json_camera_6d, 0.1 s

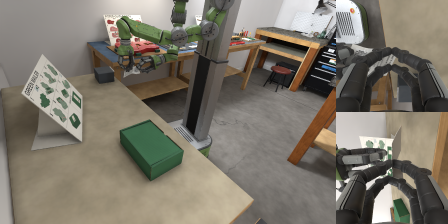R -186 -283 1214, -86 43 -29, 15 74 66, 0, tips 19 -4 145, 18 5 145, -18 -1 143, -18 -8 148. L -260 -269 1172, -9 83 55, -87 21 -45, 0, tips 19 6 146, 18 -7 146, -18 -7 146, -18 6 146. Base. Camera 611, 9 -83 -56
{"right": {"position": [-0.186, -0.283, 1.214], "rotation": [-0.495, -0.520, 0.696, 0.147, 0.740, 0.657], "gripper": 0.000, "thumb": [0.019, -0.004, 0.145], "index": [0.018, 0.005, 0.145], "middle": [-0.018, -0.001, 0.143], "ring": [-0.018, -0.008, 0.148]}, "left": {"position": [-0.260, -0.269, 1.172], "rotation": [0.490, 0.520, -0.700, -0.867, 0.205, -0.455], "gripper": 0.000, "thumb": [0.019, 0.006, 0.146], "index": [0.018, -0.007, 0.146], "middle": [-0.018, -0.007, 0.146], "ring": [-0.018, 0.006, 0.146]}, "base": [0.000, 0.000, 0.000]}

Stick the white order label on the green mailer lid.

{"right": {"position": [-0.186, -0.282, 1.213], "rotation": [-0.494, -0.521, 0.696, 0.147, 0.739, 0.658], "gripper": 0.000, "thumb": [0.019, 0.024, 0.126], "index": [0.017, -0.035, 0.113], "middle": [-0.018, -0.036, 0.113], "ring": [-0.018, 0.038, 0.110]}, "left": {"position": [-0.260, -0.269, 1.171], "rotation": [0.490, 0.521, -0.699, -0.867, 0.206, -0.454], "gripper": 0.000, "thumb": [0.019, 0.003, 0.144], "index": [0.018, -0.003, 0.144], "middle": [-0.018, -0.002, 0.144], "ring": [-0.018, 0.003, 0.145]}, "base": [0.021, 0.052, 0.018]}
